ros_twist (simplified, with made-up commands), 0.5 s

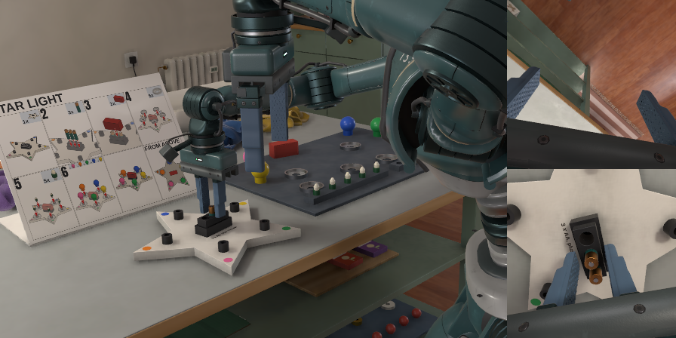R 498 -108 64, -1 0 -100, 90 -43 -1, 30. L 269 318 329, 0 0 -100, 0 100 0, 110. Base. Camera 71 1070 562, 26 -91 -32, -96 -26 -5

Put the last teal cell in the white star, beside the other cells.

right_twist: {linear: {x: -0.023, y: -0.032, z: 0.059}, angular: {x: 0.00, y: 0.00, z: 0.00}}
right_gripper: {position: 0.030}
left_twist: {linear: {x: 0.000, y: 0.000, z: 0.000}, angular: {x: 0.00, y: 0.00, z: 0.00}}
left_gripper: {position: 0.110}
cmd_vel: {linear: {x: 0.000, y: 0.000}, angular: {z: 0.000}}
